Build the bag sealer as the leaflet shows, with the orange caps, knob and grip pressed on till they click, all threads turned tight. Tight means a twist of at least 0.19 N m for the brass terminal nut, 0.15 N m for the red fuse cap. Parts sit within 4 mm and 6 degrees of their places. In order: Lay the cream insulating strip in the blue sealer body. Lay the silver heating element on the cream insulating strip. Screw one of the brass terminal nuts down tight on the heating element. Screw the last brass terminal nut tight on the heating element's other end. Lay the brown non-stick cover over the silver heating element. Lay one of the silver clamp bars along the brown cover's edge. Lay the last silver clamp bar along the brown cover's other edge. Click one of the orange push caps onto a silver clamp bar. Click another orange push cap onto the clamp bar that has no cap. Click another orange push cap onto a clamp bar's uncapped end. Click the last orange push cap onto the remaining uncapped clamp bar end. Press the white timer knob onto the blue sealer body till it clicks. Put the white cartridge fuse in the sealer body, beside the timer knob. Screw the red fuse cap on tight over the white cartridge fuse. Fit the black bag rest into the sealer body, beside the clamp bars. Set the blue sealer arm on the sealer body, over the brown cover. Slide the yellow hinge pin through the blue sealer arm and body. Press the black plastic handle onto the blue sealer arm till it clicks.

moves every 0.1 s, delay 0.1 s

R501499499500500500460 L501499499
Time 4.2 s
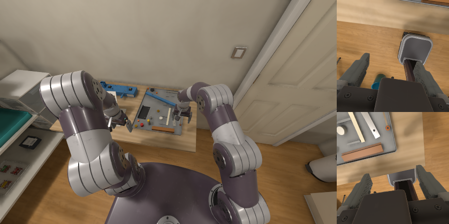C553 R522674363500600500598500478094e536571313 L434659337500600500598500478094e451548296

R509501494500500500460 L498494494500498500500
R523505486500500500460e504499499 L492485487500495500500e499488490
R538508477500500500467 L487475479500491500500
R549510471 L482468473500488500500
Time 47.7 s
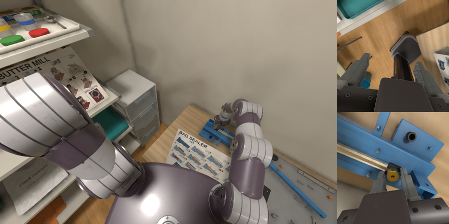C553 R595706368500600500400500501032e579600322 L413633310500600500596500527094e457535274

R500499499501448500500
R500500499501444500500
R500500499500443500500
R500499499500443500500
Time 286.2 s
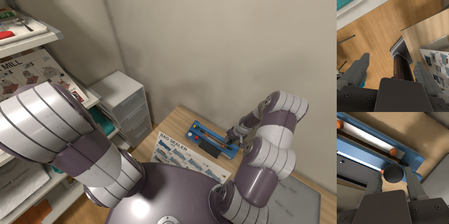C553 R603692334500600500600500499054e588572307 L413633310500600500596500527094e458538273

R497454494500500500540
R497452494500500500500
R497455494
R497466495
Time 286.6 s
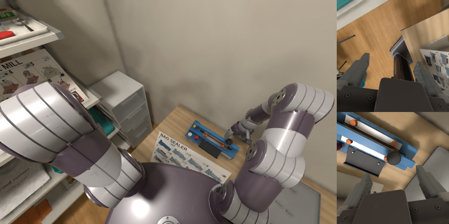C553 R602672332501600501600499499094e582557298 L413633310500600500596500527094e458538273

R498477497
R499489499
R500496499
hold
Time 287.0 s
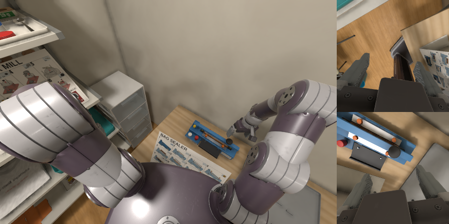C553 R601666331500600501600500499094e580553295 L413633310500600500596500527094e458538273

hold
hold
hold
hold
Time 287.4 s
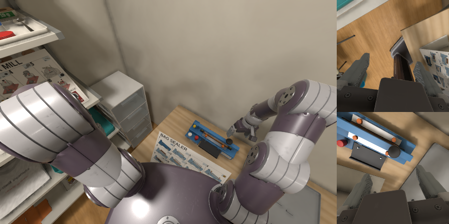C553 R601666331500600500600500499094e580553295 L413633310500600500596500527094e458538273

R500499500
hold
hold
hold
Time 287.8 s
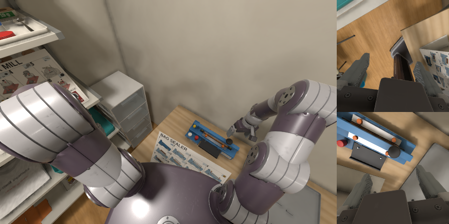C553 R601666331500600500600500499094e580553295 L413633310500600500596500527094e458538273

done
